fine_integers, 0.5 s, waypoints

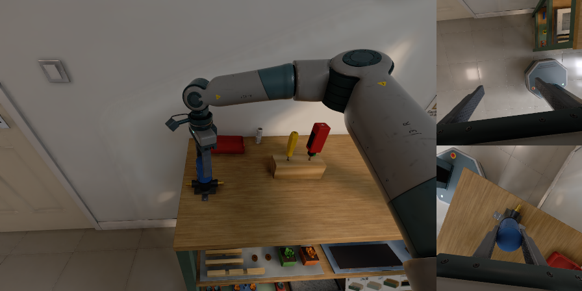R 595 -5 102, 0 -1 -100, 96 29 0, 51. L 343 478 287, 0 0 -100, 0 -100 0, 128. Base. Head -6 36. Camera 142 -7 521, 81 -9 -58, -10 -99 0
59498,-547,10234,18706,25214,-96,5107,34269,47800,28687,31396,-1,-35,12800,0,0,0,-1047,6198

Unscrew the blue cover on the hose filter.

59502,-570,10847,5306,30936,-86,4120,34253,47786,28708,31407,0,-16,12800,3,-17,0,-1018,6198
